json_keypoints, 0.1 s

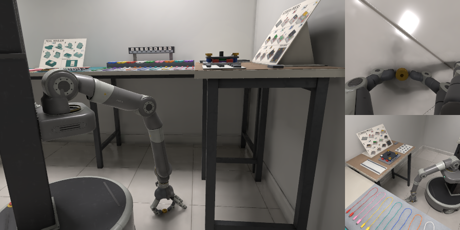R 524 31 3, 1 0 -100, 99 -11 1, 35, tips 0 -31 158, 30 125 157, 0 28 160, -30 121 161. Base. Camera -46 -997 909, 51 82 -26, 85 -53 -2
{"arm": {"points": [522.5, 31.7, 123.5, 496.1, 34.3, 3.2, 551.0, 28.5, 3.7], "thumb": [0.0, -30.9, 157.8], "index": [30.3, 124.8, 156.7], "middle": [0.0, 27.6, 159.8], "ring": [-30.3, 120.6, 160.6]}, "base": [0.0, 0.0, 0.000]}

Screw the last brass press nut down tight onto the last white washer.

{"arm": {"points": [523.2, 32.3, 122.0, 501.6, 34.5, 1.6, 548.7, 29.4, 2.4], "thumb": [0.0, -27.5, 157.9], "index": [30.3, 124.9, 156.6], "middle": [0.0, 22.6, 159.8], "ring": [-30.3, 124.3, 157.0]}}
